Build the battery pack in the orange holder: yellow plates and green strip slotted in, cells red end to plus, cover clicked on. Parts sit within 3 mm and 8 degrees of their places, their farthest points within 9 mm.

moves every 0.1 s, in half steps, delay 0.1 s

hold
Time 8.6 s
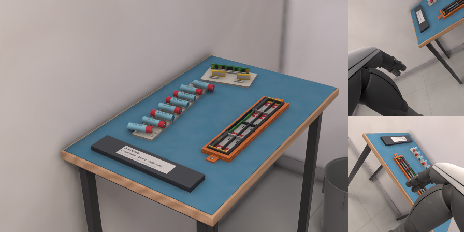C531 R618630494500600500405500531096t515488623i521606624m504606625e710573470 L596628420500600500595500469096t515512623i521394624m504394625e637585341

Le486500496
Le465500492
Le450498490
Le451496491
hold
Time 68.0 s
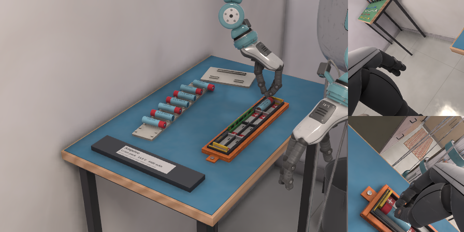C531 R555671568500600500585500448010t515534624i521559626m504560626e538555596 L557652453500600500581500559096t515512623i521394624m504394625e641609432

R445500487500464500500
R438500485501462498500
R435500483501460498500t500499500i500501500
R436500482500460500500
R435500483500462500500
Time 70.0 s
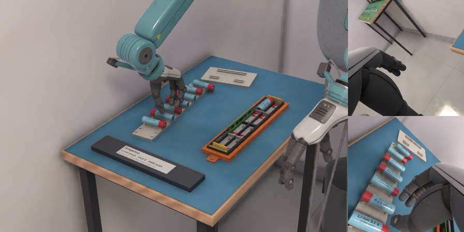C531 R488671550502600502562497579027t515526624i521568625m504568625e520580556 L557652453500600500581500559096t515512623i521394624m504394625e641609432

R461500490500474500500
R476500492499484502500
R488500497501492503500
R497500498
hold
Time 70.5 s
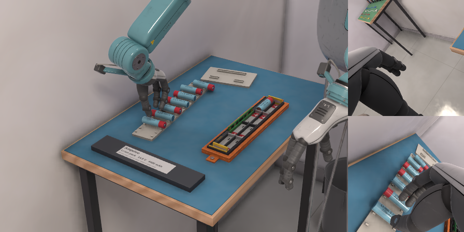C531 R482671549501600503550497587027t515526624i521568625m504568625e518580551 L557652454500600500581500559096t515512623i521394624m504394625e641609432

R502500501500500500500
R500502500
R500510500
R501520498
R503528499
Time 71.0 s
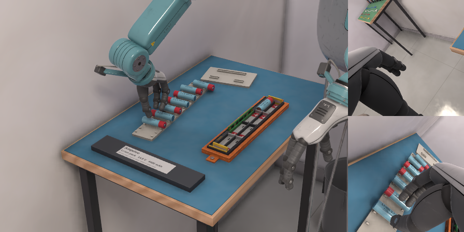C531 R482673549501600503550497587027t515526624i521568625m504568625e518580551 L557652454500600500581500559096t515512623i521394624m504394625e641609432

R501532498500502500500
R500526500
R500518500500500500500
R500512500
R500508500
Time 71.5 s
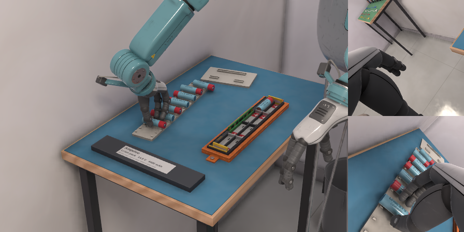C531 R482679549502600503551497586027t515526624i521568625m504568625e520584541 L557652453500600500581500559096t515512623i521394624m504394625e641609432

hold
hold
hold
Rt500506500i500495500m500496500
hold
Ri500495500m500496500
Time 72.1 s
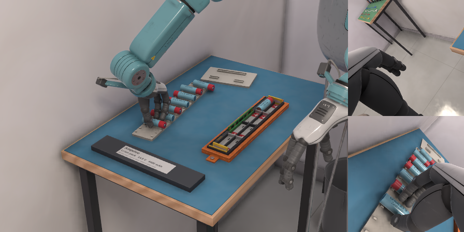C531 R482680548502600503550496586019t515530625i521564625m504564625e520585540 L557652453500600500581500559096t515512623i521394624m504394625e641609432

Rt500505500i500495500m500496500
Rt500505500i500495500m500496500
Rt500500499i500500499m500496500
Rt500504499i500498499m500500499
Rt501508497i500495498m500500499
